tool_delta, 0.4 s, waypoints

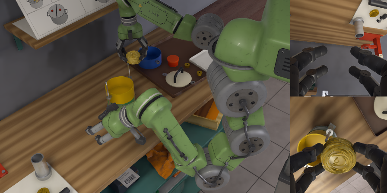R -95 772 1105, 1 100 0, 100 -1 5, 44, tips 18 -30 146, 18 30 146, -18 30 146, -18 -30 146. L -175 721 676, -63 67 41, -54 0 -84, 35, tips 18 26 147, 18 -26 146, -18 -26 146, -18 26 146. Base. Camera 997, -4 67 74, 100 6 0

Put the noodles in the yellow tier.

R458437544501500480486t500503499i500495499m500495499r500506499 L500500500500500500501t500501500i500500501m500500501r500500500 B499500500
